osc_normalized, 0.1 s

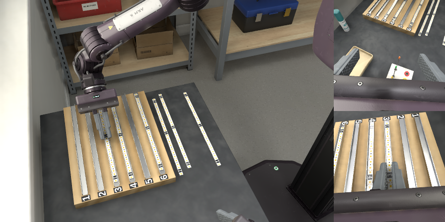R 646 -268 48, 14 77 -62, 98 -18 -1, 9. L 591 132 172, 19 -78 -60, -98 -20 -5, 110. Camera 740 304 743, -30 -61 -74, -89 46 -1

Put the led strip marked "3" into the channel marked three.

[0.000, 0.000, 0.000, 0.000, 0.000, 0.000, 0.57, 0.000, 0.000, 0.000, 0.000, 0.000, 0.000, -1.00]
